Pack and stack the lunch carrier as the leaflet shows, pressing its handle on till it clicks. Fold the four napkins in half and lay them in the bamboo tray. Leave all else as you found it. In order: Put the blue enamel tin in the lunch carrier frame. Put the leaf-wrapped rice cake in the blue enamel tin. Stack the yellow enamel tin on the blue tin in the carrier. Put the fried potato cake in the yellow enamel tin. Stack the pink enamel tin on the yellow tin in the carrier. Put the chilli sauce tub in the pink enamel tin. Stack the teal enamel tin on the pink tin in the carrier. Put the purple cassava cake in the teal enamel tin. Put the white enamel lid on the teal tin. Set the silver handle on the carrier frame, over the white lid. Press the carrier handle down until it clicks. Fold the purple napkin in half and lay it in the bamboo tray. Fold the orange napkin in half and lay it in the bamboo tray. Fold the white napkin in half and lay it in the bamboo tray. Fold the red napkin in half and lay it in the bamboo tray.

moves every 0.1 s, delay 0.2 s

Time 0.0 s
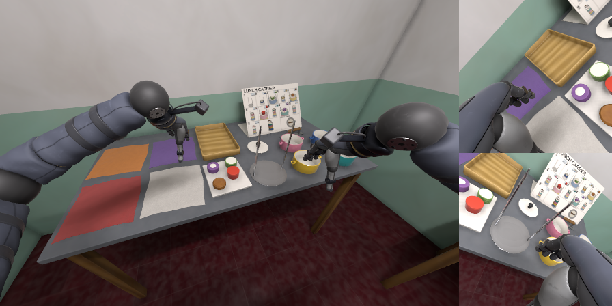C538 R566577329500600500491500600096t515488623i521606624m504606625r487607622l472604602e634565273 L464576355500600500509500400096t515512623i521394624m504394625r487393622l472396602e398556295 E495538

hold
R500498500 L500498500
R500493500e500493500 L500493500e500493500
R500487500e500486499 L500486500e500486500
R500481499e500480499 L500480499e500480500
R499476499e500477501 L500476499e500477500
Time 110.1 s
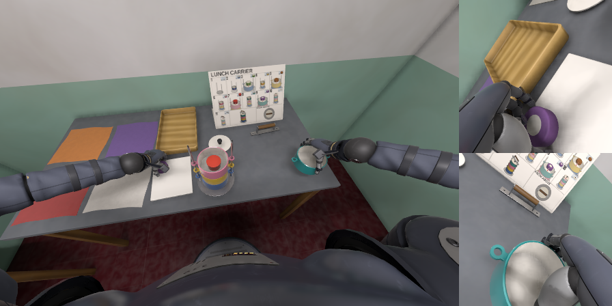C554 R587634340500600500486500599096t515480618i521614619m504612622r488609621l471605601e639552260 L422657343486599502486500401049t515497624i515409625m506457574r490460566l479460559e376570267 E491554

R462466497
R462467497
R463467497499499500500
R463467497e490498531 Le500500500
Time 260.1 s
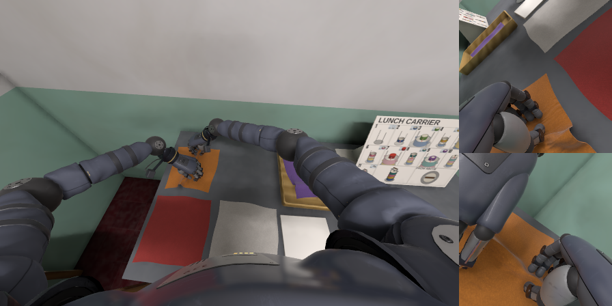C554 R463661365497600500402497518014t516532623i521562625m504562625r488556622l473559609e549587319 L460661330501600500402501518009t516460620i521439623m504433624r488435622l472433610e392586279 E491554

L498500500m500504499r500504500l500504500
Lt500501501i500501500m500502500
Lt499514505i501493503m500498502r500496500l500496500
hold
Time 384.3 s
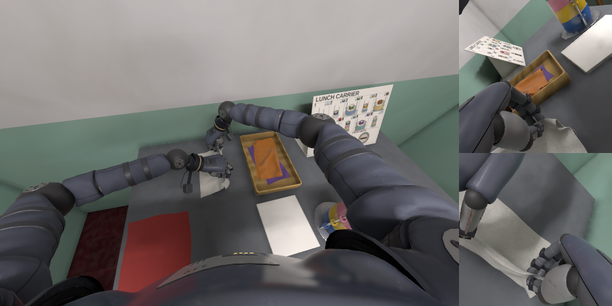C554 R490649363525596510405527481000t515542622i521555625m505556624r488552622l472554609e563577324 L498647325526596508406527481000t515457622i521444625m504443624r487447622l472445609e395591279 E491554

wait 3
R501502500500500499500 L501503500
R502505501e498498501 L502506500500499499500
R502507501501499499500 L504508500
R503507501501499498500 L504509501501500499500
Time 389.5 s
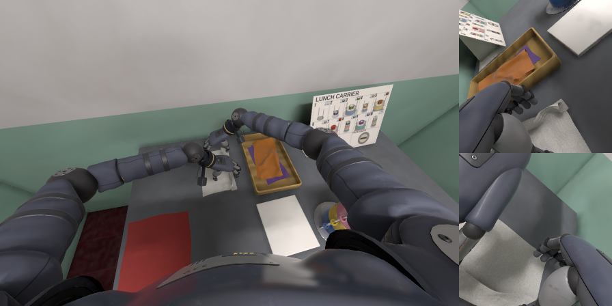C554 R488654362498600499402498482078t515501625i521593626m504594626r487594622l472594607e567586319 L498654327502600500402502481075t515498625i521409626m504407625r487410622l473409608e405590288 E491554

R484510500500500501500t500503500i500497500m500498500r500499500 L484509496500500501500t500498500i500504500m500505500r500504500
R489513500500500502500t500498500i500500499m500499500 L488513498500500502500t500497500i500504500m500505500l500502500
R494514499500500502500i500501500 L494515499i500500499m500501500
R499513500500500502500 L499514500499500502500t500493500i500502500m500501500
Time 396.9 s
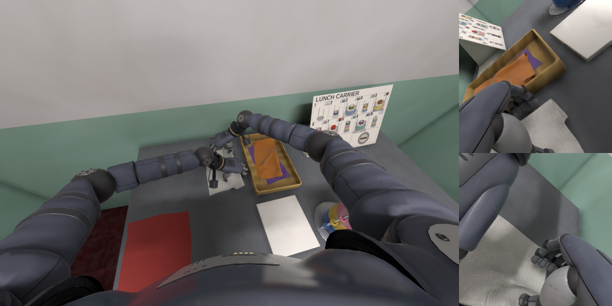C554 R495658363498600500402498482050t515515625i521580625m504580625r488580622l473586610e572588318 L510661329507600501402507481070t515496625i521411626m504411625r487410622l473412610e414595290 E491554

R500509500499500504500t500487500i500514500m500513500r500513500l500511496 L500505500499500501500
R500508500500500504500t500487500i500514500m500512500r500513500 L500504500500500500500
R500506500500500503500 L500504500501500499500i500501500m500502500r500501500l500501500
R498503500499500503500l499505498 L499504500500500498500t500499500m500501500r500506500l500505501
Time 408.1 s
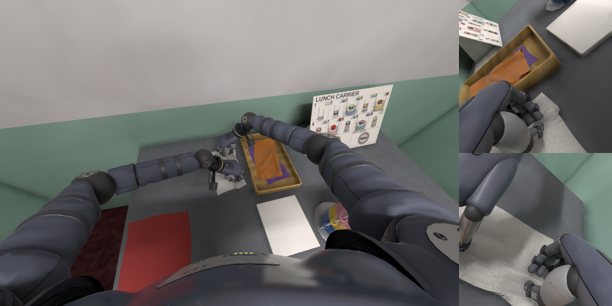C554 R500663366500600500402500482005t516540621i521557623m504562624r488560622l472561609e571589317 L508663328505600501402505481000t516456620i521442624m504439624r487440622l472438609e414596290 E491554

Rl500499500 Lt500495499i499505499m500503500r500503500l501503500
Ri500497500m500499501r500499500l500499500 Lt500495498m500503499
Lt500494498m500503499
Rt500505499i499496499m500498500r500499500l500498500 Li500506498m500504499r500502500l500502500
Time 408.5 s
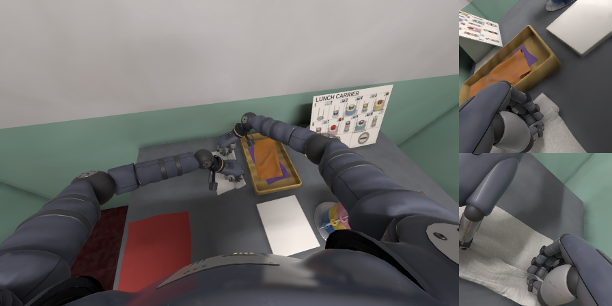C554 R500663366500600500402500482001t516543620i521556623m504560623r488558622l472560609e571589317 L508663328505600501402505481000t516456621i521442624m504441624r487443622l472441609e414596290 E491554

Rt501506499i499495499r500498500 Lm500503499
Ri500494498m500498499l500498500 Lt501493498i500507498m500503499
Rt501506498i500493498m500498500r500498500l500498500
Rt501507498m500498500r500498500 Lm500503499
Rm500498500 Lt500492497i500508497m500504499r500501500l500501500
Ri499492498l500499500
Rt501507497m500498500r500498499l500498500
Rt501508497i500491497
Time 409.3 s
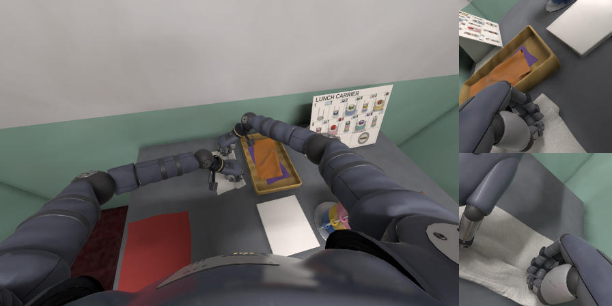C554 R500663366500600500402500482000t516544622i521557625m504556624r488554622l472556609e571589317 L508663328505600501402505481000t516456621i521442625m504442625r487446622l472444609e414596290 E491554

Ri500491497m500498500r500498500
Rl501499500
Rt501509497i499491497
Rr500499500l500499500
R500499500t501510496m500498499 L500500500
R500497500i499490497r500499500l500499500 L500498500
R500495500 L500496500
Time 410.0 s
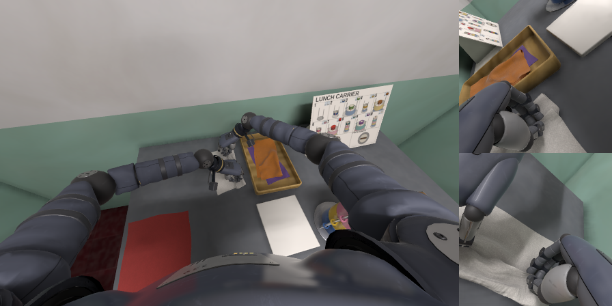C554 R500663366500600500402500482000t516544622i521556625m504554624r488552622l472553609e571589317 L508663328505600501402505481000t516456621i521442625m504442625r487446622l472444609e414596290 E491554

R500494500 L500493500
R500492500t501511496i499490496r500499500l500499500 L500491500
R500491500 L500491500
R500490500m500498500 L500490500
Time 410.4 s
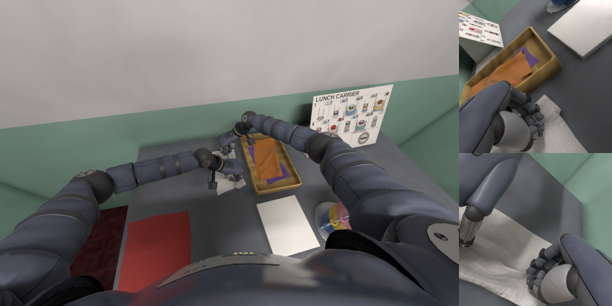C554 R500661366500600500402500482000t516543622i521556626m504554624r488551622l472553609e572589317 L508661328505600501402505481000t516456622i521442625m504442625r487446622l472444609e414595290 E491554

R500489500 L500489499
R500487500e505491503 L499488500
R500487500i500489496 L499487500
R500487500r500499500 L500486500
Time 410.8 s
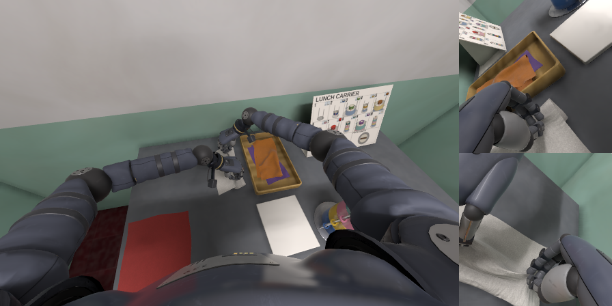C554 R500655366500600500402500482000t515544622i521556626m504553624r488550622l472552609e575586318 L508656328505600501402505481000t516456622i521442625m504442625r487446622l472444609e412593290 E491554

R500488499 L500487500
R500488500m500497499 L500489500
R500491500 L500491499
R500495500l500499500
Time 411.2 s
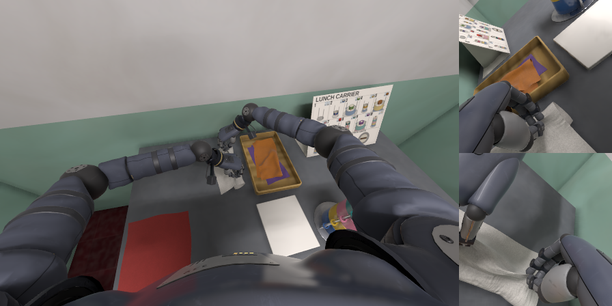C554 R500651366500600500402500482000t516544622i522555626m504553624r488549622l472552609e576584319 L508651328505600501402505481000t516456622i521442625m504442625r487446622l472444609e411591291 E491554

L500498500
L500500500
hold
hold
hold
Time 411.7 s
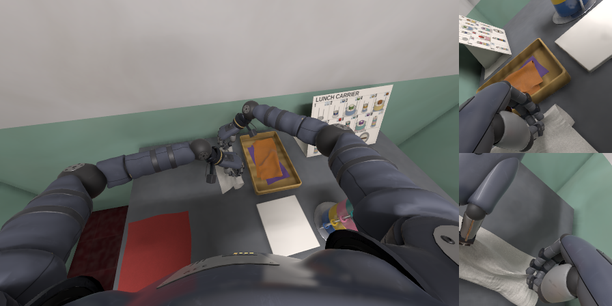C554 R500649366500600500402500482000t516544622i522555626m504553624r488549622l472551609e577583319 L508649328505600501402505481000t516456622i521442625m504442625r487446622l472444609e411590292 E491554

R499500499
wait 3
R500496499 L500496500
R501492499 L500492500e499493504
R501487500500499499500 L500488500
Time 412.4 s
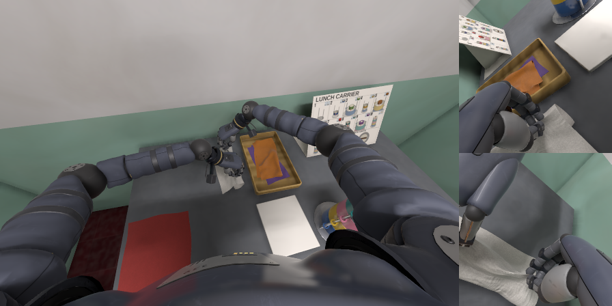C554 R500649366500600500402500482000t516544622i522555626m504553624r488549622l472551609e577583319 L508649328505600501402505481000t516456622i521442625m504442625r487446622l472444609e411590291 E491554

R500485500 L501485500500500501500
R500484500501500498500 L501484501
R501484500501500498500 L501484501
R501484500 L501484500500499500500
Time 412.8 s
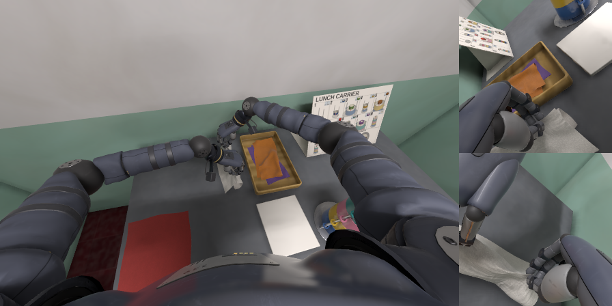C554 R500644366501600500402501481000t516544622i522555626m504553624r488549622l472551609e578580320 L508644328504600501402504481000t516456622i521442625m504442625r487446622l472444609e410587293 E491554

R501484500500499499500e503488503 L501484500
R502484500500499498500 L501484501
R503483500500500497500 L502483501500500499500
R503483500 L503483500500500498500
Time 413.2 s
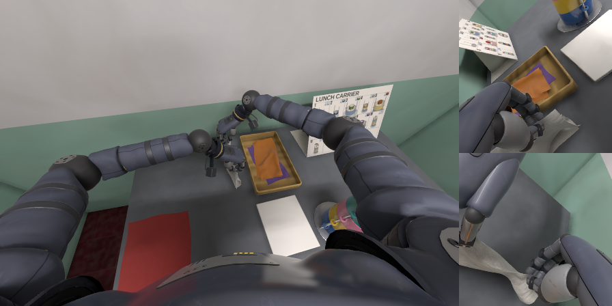C554 R501637366503600501402503480000t516544622i522555626m504553624r488549622l472551609e579576321 L509637328504600501402504480000t516456622i521442625m504442625r487446622l472444609e410584294 E491554

R503483501500500498500t501511496 L502484500500500497500
R503484500500500497500 L502484501
R502484501 L503484501500500498500
R502487500501500498500t501511495 L503487500500500498500
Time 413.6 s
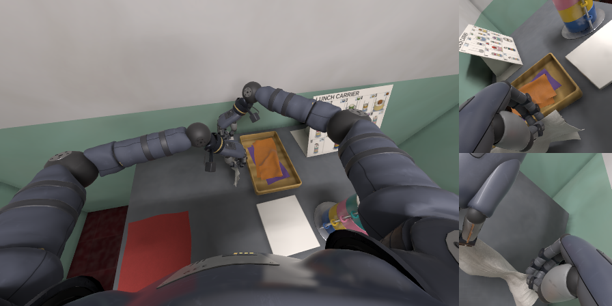C554 R502630366507600501402507480000t516544622i522555626m504553624r488549622l472551609e581572322 L510630328507600501402507480000t516456622i521442625m504442625r487446622l472444609e409581295 E491554

R502490500i498489496 L502490500501500498500
R502495500
hold
L500500500
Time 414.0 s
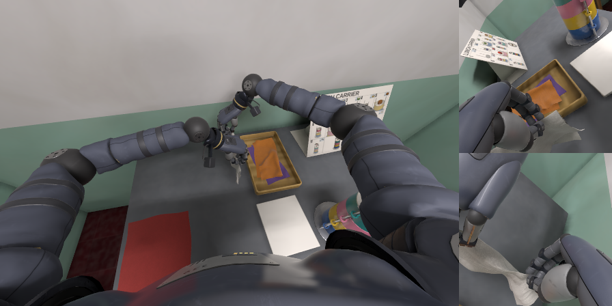C554 R503624366510599502402510480000t516544622i522555626m504553625r488549622l472551609e581568323 L511624329509600502403510480000t516456622i521442625m504442625r487446622l472444609e409580296 E491554

R499500500
hold
hold
hold
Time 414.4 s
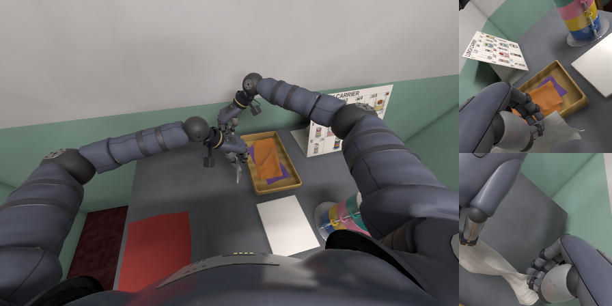C554 R503624366510600502402510480000t515544622i521555626m504552624r488549622l472551609e581568323 L511624329510600502403510480000t516456622i521442625m504442625r487446622l472444609e409580296 E491554

hold
hold
hold
hold
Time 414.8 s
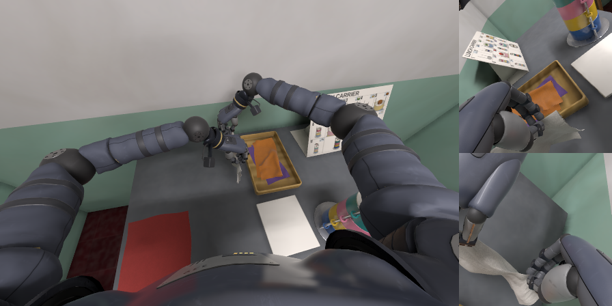C554 R503624366510600502402510480000t515544622i521555626m504552624r488549622l472551609e581568323 L511624329510600502403510480000t516456622i521442625m504442625r487446622l472444609e409580296 E491554

R503502500 L503502500
R507504501500500499500 L506504501
R511506502500501498500 L510506502500501499500
R513507502 L514508502500501498500
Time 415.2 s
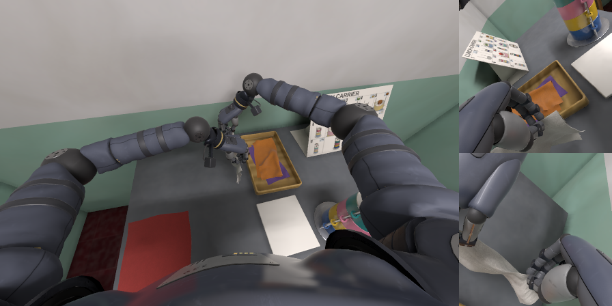C554 R504624366510599502402510480000t515544622i521555626m504553624r488549622l472551609e582568323 L512625329510599502403510480000t516456622i521442625m504442625r487446622l472444609e409580296 E491554

R514508502500500498500 L515509502500500498500
R515508503501500498500 L514509503501500498500
R515508503501500498500 L515508503501500498500
R515508503e507498498 L515508502501500498500e512504503
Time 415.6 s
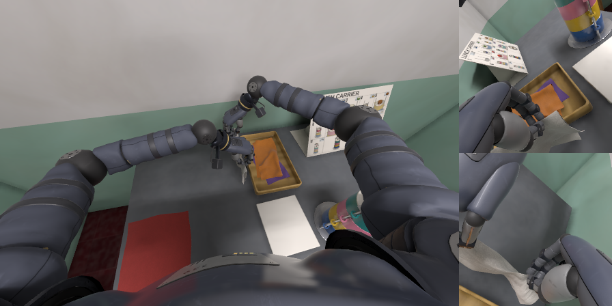C554 R510628367513599502403513481000t515544622i521555626m504553624r488549622l472551609e584569322 L517628330512599502403512481000t516456622i521442625m504442625r487446622l472444609e413583297 E491554

R516507503500500498500e507497498 L516507503500500498500
R517507503500501497500 L517507503500500498500
R517507503 L518507503501500497500
R518506503501500498500 L518506503501500497500
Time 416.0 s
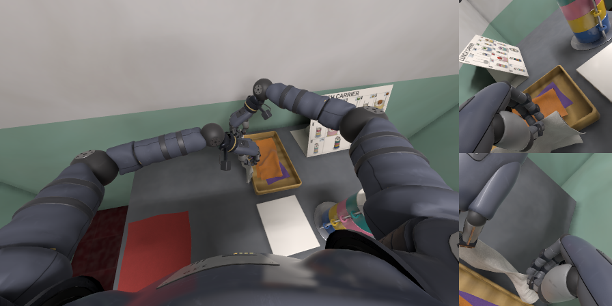C554 R517631369516599503403516481000t515544622i521555626m504553624r488549622l472551609e587569321 L524631332515599502403515481000t516456622i521442625m504442625r487446622l472444609e419585298 E491554

R519505503501500497500 L518506503501500498500
R518506503 L518506503501500498500
R518507503500500498500 L517507503501500498500
R517507503500500498500 L517507504500500498500
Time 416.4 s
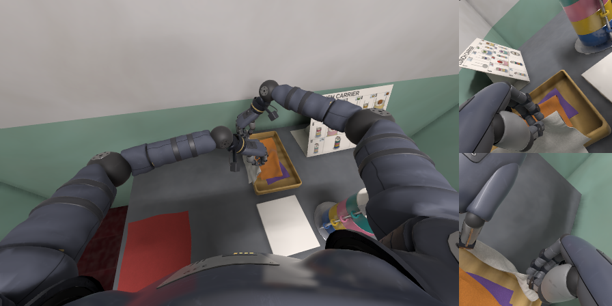C554 R525633370519598503404519482000t515544622i521555626m504553624r488549622l472551609e590569319 L533634333518598504404519481000t516456622i521442625m504442625r487446622l472444609e426588299 E491554

R516507503501500498500 L517507503500500498500
R516508503501500498500 L516508503501500498500r500501500
R515508503 L514509502
R514509503500500499500 L514509502500500499500
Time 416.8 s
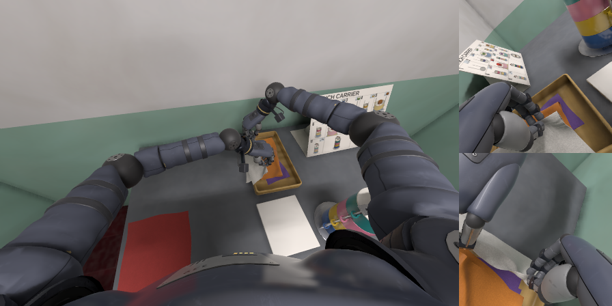C554 R532637371522598504404522482000t515544622i521555626m504553624r488549622l472551609e593570318 L540637334521598504404522482000t516456622i521442625m504442625r487446622l472444609e433590299 E491554

R514510502500500499500 L514510503500500499500
R513510502 L513511503
R513510503500500499500 L513510502501500499500
R513510502e502500499 L513510502
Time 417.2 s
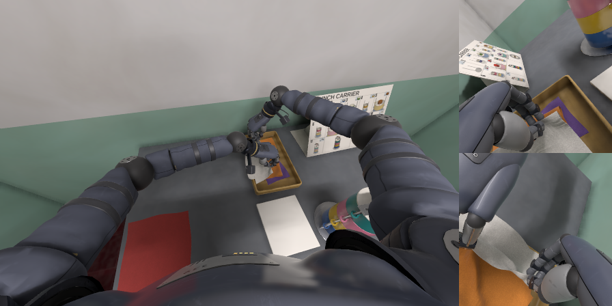C554 R539641373523597504404524482000t515544622i521555626m504553624r488549622l472551609e595572316 L546642336523597504404523482000t516456622i521442625m504442625r487447622l472444609e439593299 E491554

R513510502 L513510502500500499500
R513509502 L512509502
R512508502500500499500 L510508502
R510507502 L509507502
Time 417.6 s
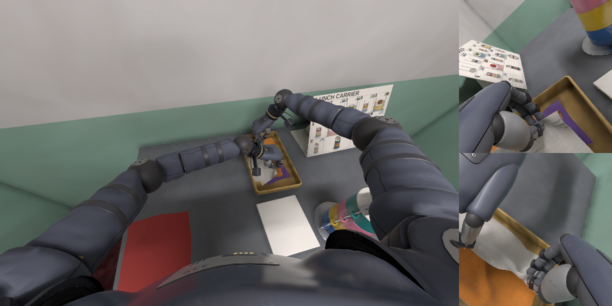C554 R544645374524597504405524482000t515544622i521555626m504553624r488549622l472551609e596573316 L552646337524597504405524482000t516456622i521442625m504442625r487447622l472444609e446595298 E491554

R508507501 L509508502
R509507501 L509508501
R510507502 L509507501
R509508502 L509507502e511499499
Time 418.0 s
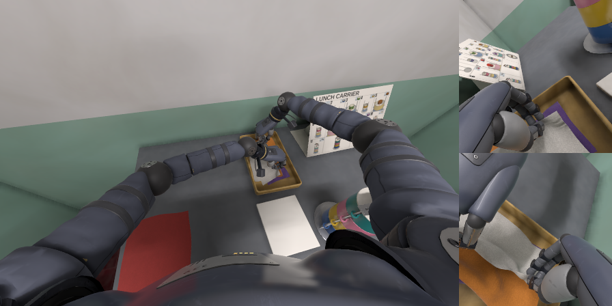C554 R549649374525597504405525482000t515544622i521555626m504553624r488549622l472551609e596574315 L556650338524597504405524482000t516456622i521442625m504442625r487447622l472444609e452596297 E491554

R508508501 L508507502
R508507501 L507507502
R508505502 L507507501
R507505501 L507506500
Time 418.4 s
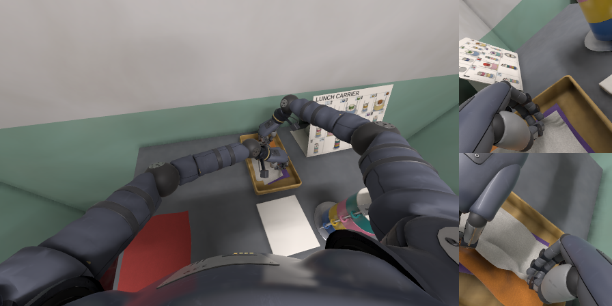C554 R553652375525597504405525482000t515544622i521555626m504553624r488549622l472551609e596576314 L560653338524597504405524482000t516456622i521442625m504442625r487447622l472444609e457596297 E491554

R505504501 L506505501
R505503501 L504504501
R503502500 L502502501
hold
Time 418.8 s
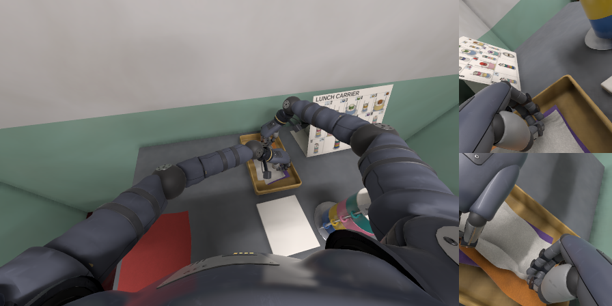C554 R556654376525597504405525482000t515544622i521555626m504553624r488549622l472551609e596577314 L563656339524597504405524482000t516456622i521442625m504442625r487447622l472444609e461597295 E491554

hold
hold
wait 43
R498498500 L497498499
R495496499 L494495498
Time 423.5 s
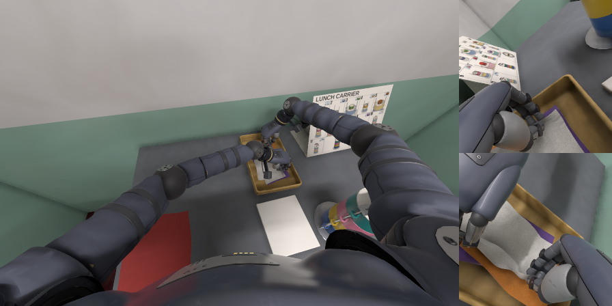C554 R556655376525597504405525482000t515544622i521555626m504553624r488549622l472551609e596577314 L563656339524597504405524482000t516456622i521442625m504442625r487447622l472444609e462597295 E491554

R492493499500501500500 L490492498500501500500
R491492498500503500500 L487490498500502500500
R490491498500503500500 L487489498500503500500
R489490498500502500500 L487489498
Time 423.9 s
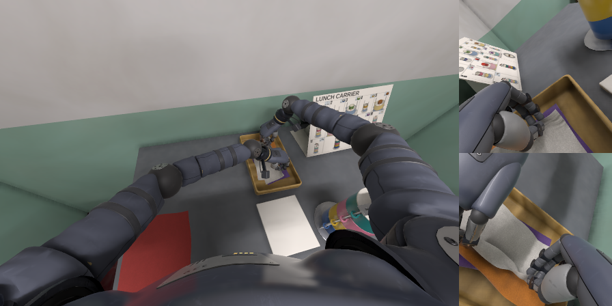C554 R554652375525597503405525484000t515544622i521555626m504553624r488549622l472551609e597576314 L559653338524597504404524483000t516456622i521442625m504442625r487447622l472444609e457597296 E491554

R489490498500502500500 L487488498500502500500
R489490498500502500500 L486488497500502500500
R489490497500502500500 L486489497500502500500
R489491497500503500500e501493501 L487489498499502500500
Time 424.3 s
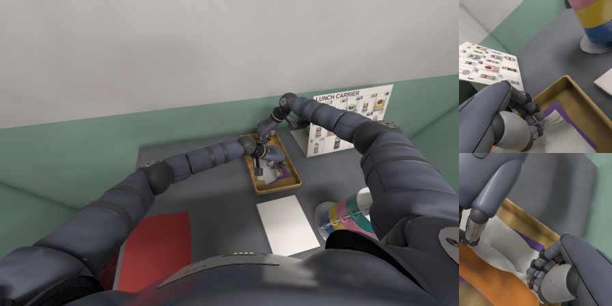C554 R549648375525597503404525487000t515544622i521555626m504553624r488549622l472551609e597575314 L554648337524597504404524486000t516456622i521442625m504442625r487447622l472444609e451596297 E491554

R490492498 L487489498499502500500
R490492498500502501500 L487489497500503500500
R490493497500502501500 L487491497e485495503
R491493498500502500500 L488492498500502500500e486495502
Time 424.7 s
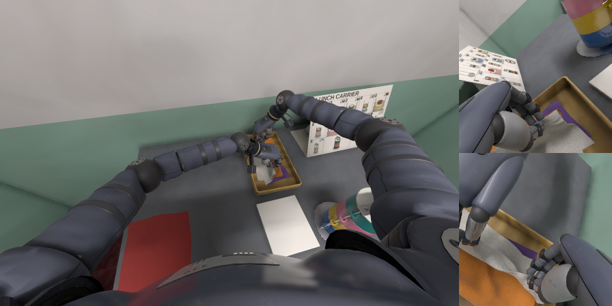C554 R545645374525597502404525490000t515544622i521555626m504553624r488549622l472551609e597573315 L549644336524597503404524489000t516456622i521442625m504442625r487447622l472444609e444595298 E491554

R491493498500502500500 L488493498500502500500e487496501
R490493498500502500500 L488493498500502500500
R490493498500502500500 L487493498500502500500
R491493498500502500500 L487493498499502500500
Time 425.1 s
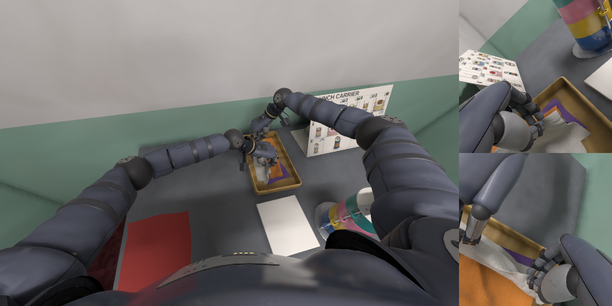C554 R540641373525597501403525493000t515544622i521555626m504553624r488549622l472551609e597571315 L543640335524597502403524492000t516456622i521442625m504442625r487447622l472444609e437592299 E491554

R491494498 L488493498
R493497498500501500500 L489494498500501500500
R498501499 L491496498500502500500
R503504501500499500500 L494499499
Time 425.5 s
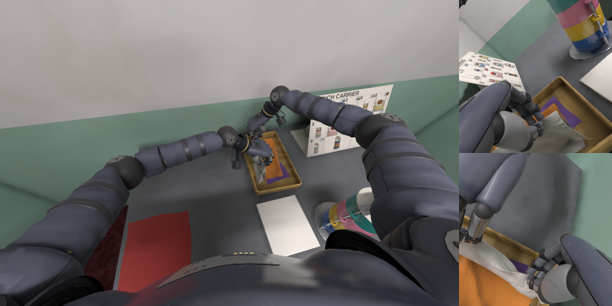C554 R537639372525597501403525495000t515544622i521555626m504553624r488549622l472551609e596571316 L538637335524597501403524494000t516456622i521442625m504442625r487447622l472444609e433592299 E491554

R506505501 L500502500500500500500
R506506501500499500500 L505505500500499500500
R507507501500499500500 L508507500
R507508502 L508507501500499500500
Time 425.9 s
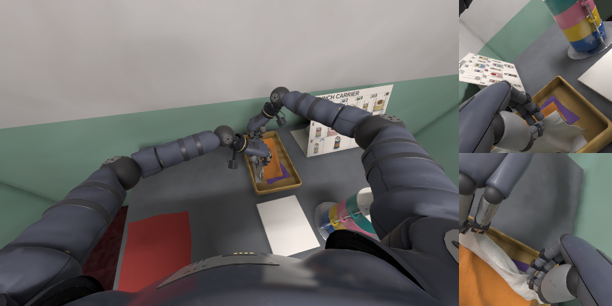C554 R538641372525597501403525495000t515544622i521555626m504553624r488549622l472551609e596571316 L537638334525597501403525495000t516456622i521442625m504442625r487447622l472444609e432592298 E491554

R508508502500499500500 L508508501500498500500
R508508501 L509509501
R508508501 L509510502
R509508502 L510510501
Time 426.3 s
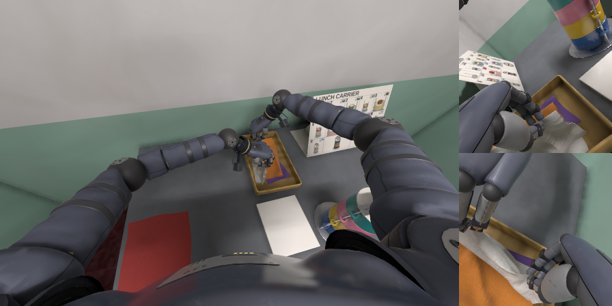C554 R541644373525597501403525493000t515544622i521555626m504553624r488549622l472551609e596573315 L540641335524597501403524493000t516456622i521442625m504442625r487447622l472444609e434593298 E491554

R508507502 L510510501
R508506501 L509510502500499500500
R509506501 L510509502
R509506502 L510508502
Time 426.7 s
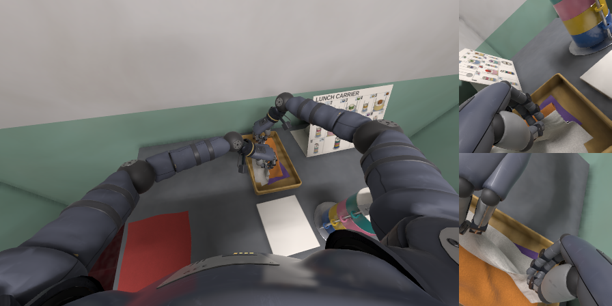C554 R545648374525597501403525493000t515544622i521555626m504553624r488549622l472551609e597574314 L544645335524597501403524493000t516456622i521442625m504442625r487447622l472444609e439595298 E491554

R509505502e501498500 L511506502
R509505502 L511506502
R509505502 L511506502
R509506501 L510506502
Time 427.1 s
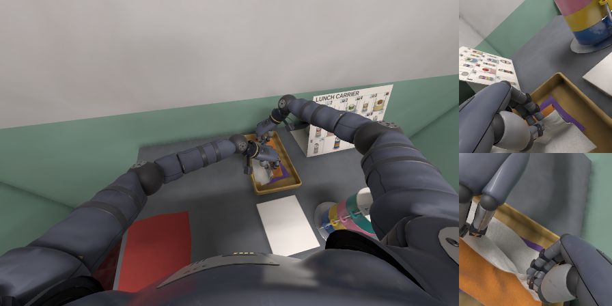C554 R549650374525597501403525493000t515544622i521555626m504553624r488549622l472551609e597575314 L549649336524597501403525492000t516456622i521442625m504442625r487447622l472444609e445597297 E491554

R508505501 L509507502501500500500
R507504501 L508508501
R507504501 L507508501
R507505501 L507507501
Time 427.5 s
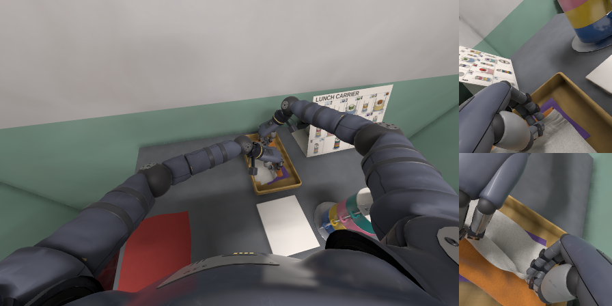C554 R553653375525597501403525493000t515544622i521555626m504553624r488549622l472551609e598576313 L553652337524597502403524492000t516456622i521442625m504442625r487447622l472444609e452598296 E491554

R506504501 L506507501
R505503501 L504506501500501500500
L502503500
hold
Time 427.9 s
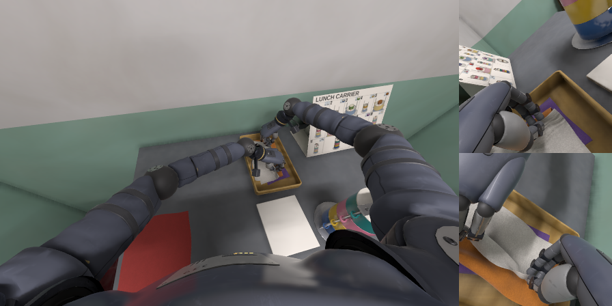C554 R555654376525597501403525493000t515544622i521555626m504553624r488549622l472551609e598577313 L556655338524597502403525493000t516456622i521442625m504442625r487447622l472444609e456599295 E491554

hold
hold
hold
hold
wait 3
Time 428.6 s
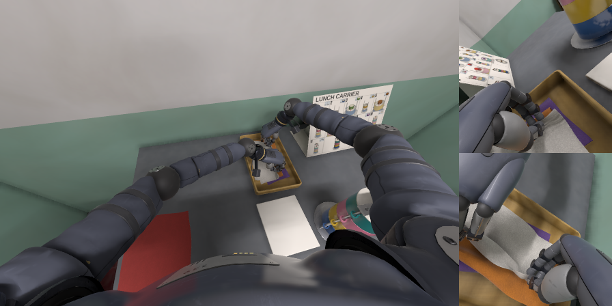C554 R556655376525597501403525493000t515544622i521555626m504553624r488549622l472551609e598577313 L556656338524597502403524493000t516456622i521442625m504442625r487447622l472444609e457599295 E491554

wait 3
R498498499 L497498500
R495496499500501500500 L494495499
R492494498 L490491498500501500500e486495505
R490492497500501500500 L487489498
R489490497500501500500 L486487498500501500500
R489490498500501500500 L487487497
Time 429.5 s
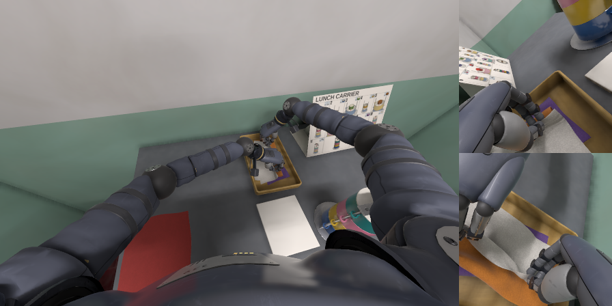C554 R553653375525597501403525494000t515544622i521555626m504553624r488549622l472551609e598576313 L553653337524597502403524494000t516456622i521442625m504442625r487447622l472444609e451597297 E491554

R488490498500502500500 L487487498500502500500e483492506
R488490497 L486488498e483491506
R488490497500501500500 L486488498e484493504
R488491497500501500500 L487488498499501500500e485495502
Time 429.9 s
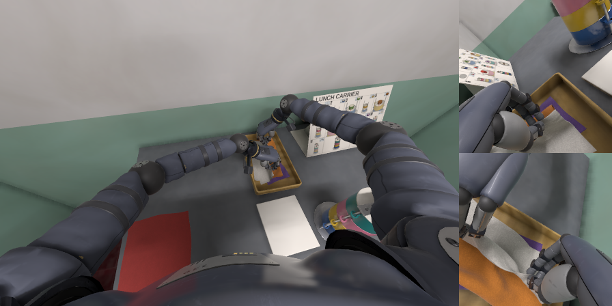C554 R548648374525597500403525496000t515544622i521555626m504553624r488549622l472551609e599574314 L547647336524597501403524496000t516456622i521442625m504442625r487447622l472444609e443594299 E491554

R489492498500502500500 L487490498500502500500e486496501
R490492498 L487491498500502500500
R490492498500502500500 L487492498500502500500
R490493497500502500500 L487493498499502500500
